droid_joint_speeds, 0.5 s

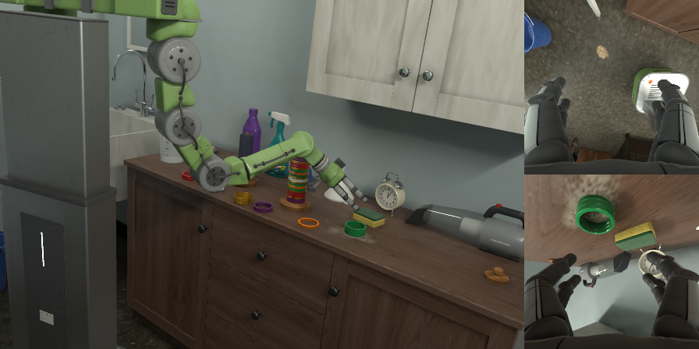R joints 40 6 17 86 143 73 91, 500 -627 116, 39 -66 -65, 86 51 0, 100, tips 18 -58 147, 18 58 146, -18 58 147, -18 -58 146. L joints 45 -14 54 67 52 -137 97, 364 477 59, 0 0 -100, 0 -100 0, 126, tips 18 74 147, 18 -74 147, -18 -74 147, -18 74 147. Torso joints 737. Base. Camera -987 -876 646, 89 34 -31, 39 -92 9

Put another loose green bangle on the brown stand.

[0.10, 0.04, -0.11, -0.14, 0.12, -0.27, 0.07, 0.21, 0.000, 0.000, 0.000, 0.000, 0.000, 0.000, 0.000, 0.000, 0.000, 0.000, 0.000, 0.000, 0.00, 0.00, 0.00, 0.00, 0.00, 0.00, 0.00, 0.00, 0.000, 0.000, 0.000, 0.000, 0.000, 0.000, 0.000, 0.000, 0.000, 0.000, 0.000, 0.000, 0.000, 0.000, 0.000, 0.000]
